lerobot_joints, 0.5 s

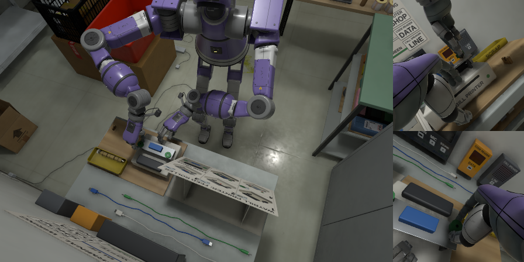R joints 112 59 -102 115 44 -71 86, 526 -241 110, -1 1 -100, 95 -31 -1, 11, tips 16 29 124, 16 65 125, 6 45 63, -10 43 55. L joints 89 12 -109 108 -16 -71 96, 447 -152 52, 45 -26 -85, -73 43 -52, 60, tips 15 -10 124, 24 -85 125, 7 -85 125, -10 -40 66. Torso joints 431. Base. Camera 887 152 1086, -43 -15 -89, -22 97 -6
{"right_j1.pos": 112.1, "right_j2.pos": 59.0, "right_j3.pos": -102.2, "right_j4.pos": 115.3, "right_j5.pos": 44.3, "right_j6.pos": -70.5, "right_j7.pos": 86.4, "right_grip.pos": 12, "right_thumb_x.pos": 15.7, "right_thumb_y.pos": 28.6, "right_thumb_z.pos": 124.3, "right_index_x.pos": 15.5, "right_index_y.pos": 64.9, "right_index_z.pos": 125.5, "right_middle_x.pos": 6.4, "right_middle_y.pos": 44.6, "right_middle_z.pos": 62.6, "right_ring_x.pos": -10.4, "right_ring_y.pos": 43.5, "right_ring_z.pos": 55.3, "left_j1.pos": 88.6, "left_j2.pos": 12.2, "left_j3.pos": -109.0, "left_j4.pos": 108.3, "left_j5.pos": -15.5, "left_j6.pos": -70.9, "left_j7.pos": 96.4, "left_grip.pos": 62, "left_thumb_x.pos": 15.0, "left_thumb_y.pos": -9.6, "left_thumb_z.pos": 124.0, "left_index_x.pos": 24.2, "left_index_y.pos": -84.5, "left_index_z.pos": 125.0, "left_middle_x.pos": 6.7, "left_middle_y.pos": -84.7, "left_middle_z.pos": 125.4, "left_ring_x.pos": -9.8, "left_ring_y.pos": -40.2, "left_ring_z.pos": 65.8, "t1.pos": 430.8, "forward.pos": 0.0, "left.pos": 0.0, "turn_left.pos": 0.0}

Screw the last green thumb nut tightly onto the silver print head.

{"right_j1.pos": 109.7, "right_j2.pos": 47.3, "right_j3.pos": -98.5, "right_j4.pos": 108.5, "right_j5.pos": 49.3, "right_j6.pos": -96.3, "right_j7.pos": 118.7, "right_grip.pos": 0, "right_thumb_x.pos": 17.4, "right_thumb_y.pos": 38.4, "right_thumb_z.pos": 122.0, "right_index_x.pos": 17.1, "right_index_y.pos": 52.3, "right_index_z.pos": 121.9, "right_middle_x.pos": 6.4, "right_middle_y.pos": 44.7, "right_middle_z.pos": 62.7, "right_ring_x.pos": -10.4, "right_ring_y.pos": 43.6, "right_ring_z.pos": 55.3, "left_j1.pos": 88.5, "left_j2.pos": 12.2, "left_j3.pos": -109.1, "left_j4.pos": 108.3, "left_j5.pos": -15.6, "left_j6.pos": -70.8, "left_j7.pos": 96.5, "left_grip.pos": 62, "left_thumb_x.pos": 15.0, "left_thumb_y.pos": -9.7, "left_thumb_z.pos": 124.0, "left_index_x.pos": 23.7, "left_index_y.pos": -84.5, "left_index_z.pos": 125.0, "left_middle_x.pos": 5.7, "left_middle_y.pos": -84.6, "left_middle_z.pos": 125.4, "left_ring_x.pos": -9.8, "left_ring_y.pos": -40.3, "left_ring_z.pos": 65.7, "t1.pos": 431.3, "forward.pos": 0.1, "left.pos": 0.1, "turn_left.pos": 0.0}
